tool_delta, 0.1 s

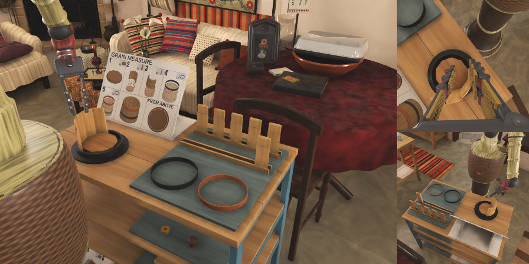R -430 577 1131, 17 91 -37, -91 0 -42, 30. Base. Camera 766, -1 51 86, 100 1 0

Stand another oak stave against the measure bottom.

R534452507502501495502 B500500500
